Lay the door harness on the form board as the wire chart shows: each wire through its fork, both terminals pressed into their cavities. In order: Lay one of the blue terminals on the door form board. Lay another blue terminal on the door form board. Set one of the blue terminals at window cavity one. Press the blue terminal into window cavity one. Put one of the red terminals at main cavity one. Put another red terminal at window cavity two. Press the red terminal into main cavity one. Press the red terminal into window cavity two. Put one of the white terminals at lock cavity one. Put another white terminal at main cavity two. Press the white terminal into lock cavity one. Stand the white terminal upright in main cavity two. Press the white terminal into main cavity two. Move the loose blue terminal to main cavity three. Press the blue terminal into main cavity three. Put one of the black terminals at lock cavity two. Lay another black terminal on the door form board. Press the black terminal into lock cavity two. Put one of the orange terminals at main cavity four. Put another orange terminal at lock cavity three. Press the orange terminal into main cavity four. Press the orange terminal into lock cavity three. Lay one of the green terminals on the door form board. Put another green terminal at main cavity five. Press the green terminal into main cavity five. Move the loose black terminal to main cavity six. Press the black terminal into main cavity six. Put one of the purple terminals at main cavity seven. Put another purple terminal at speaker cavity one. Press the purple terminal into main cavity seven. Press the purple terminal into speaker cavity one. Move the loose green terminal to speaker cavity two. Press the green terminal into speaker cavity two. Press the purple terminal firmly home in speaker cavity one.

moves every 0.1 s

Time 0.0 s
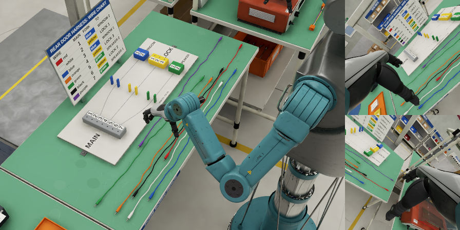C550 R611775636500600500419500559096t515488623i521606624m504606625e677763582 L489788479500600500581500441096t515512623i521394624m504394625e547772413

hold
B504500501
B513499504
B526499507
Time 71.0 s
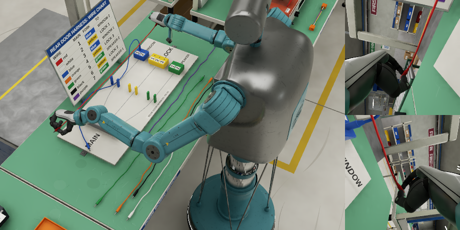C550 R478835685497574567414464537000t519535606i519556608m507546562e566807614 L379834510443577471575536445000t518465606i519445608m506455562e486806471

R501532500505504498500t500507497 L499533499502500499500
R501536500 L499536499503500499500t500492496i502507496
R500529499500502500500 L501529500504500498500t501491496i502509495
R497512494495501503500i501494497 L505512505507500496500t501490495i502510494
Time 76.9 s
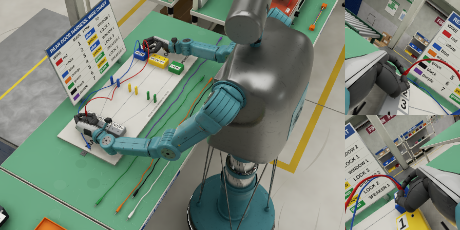C550 R460847647412524460458498591000t519536606i519556608m507546562e566814603 L404846543489521597599502510000t518464606i521445608m506455562e497814479

Lt501487493i501512492
Lt501486492i503514490
hold
Lt501486492
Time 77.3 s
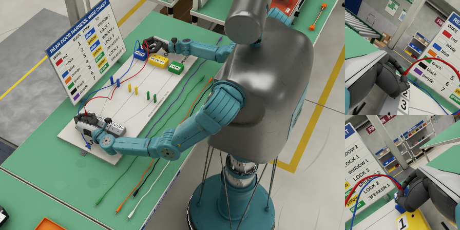C550 R460847647412524460458498591000t519536606i519555608m507545562e566814603 L404846543489521597599502510000t518464606i519445608m506455562e497814479

hold
R500502499t502517489i504484489 Lt502482490i503517488
R500504499t502519487i504483487 L500503500t502480488i503518486
R501506499i504482487 L501505500
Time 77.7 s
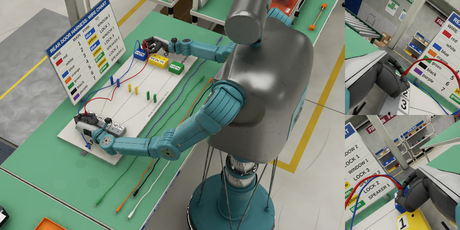C550 R460847647412524460458498591000t519537606i519555608m507545562e566814603 L404846543489521597599502510000t518464607i519445608m506455562e497814479

R501507499t501520487i504481487 L501506500t502480487
R501507499 L501506499
hold
hold
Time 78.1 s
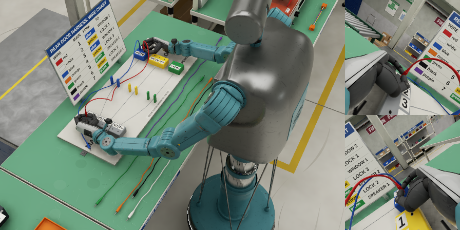C550 R460848647412524460458498591000t520537606i519555608m507545562e565813603 L404847544489521597599502511000t518464607i519445608m506455562e496813480

hold
R501504500t500513492i502487492 L500502500t501487492i502513491
R501503500t500503498i500496498 L500501500t500497498i500504498
R500501500t500499500i500501500 L500499500t500501500i500499500
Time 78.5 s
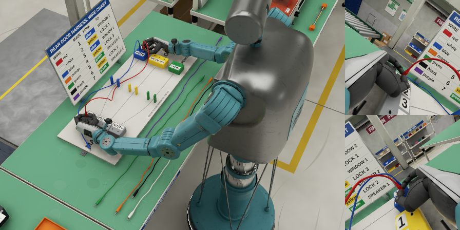C550 R460848647412524460458498591000t520537606i519555608m507545562e565814603 L404847544489521597599502510000t518464607i519445608m506455562e496814480

R500499500500500499500t500498500 L500498499t500502500i500498500
R500495501501500496500t500498500i500502500e512501510 L500494500495500499500t500502500i500498500
R498490500502500493500t500498500i500503500 L499490502491500498500t500503501i500498500e498502475
R498486499503500492500t500496501i499504500 L500488503490500498500t500504500i499496500e493498471
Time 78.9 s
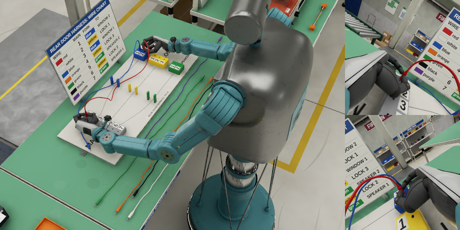C550 R459846647413530460458499591003t520534606i519558608m507545562e570814607 L404846544490528596599501510003t518467607i519442608m506455562e497815474

R499489498t500496501 L500491502492500499500i500497500e494497479
Rt500498500i500503500m500500501 L500495502t500500499i499497500m500501504e497498491
R500499499500500500500t499501500i500502500m500499505 Lt500499500m500502507
R500499500m500499506 L500500500i499499499m500501508
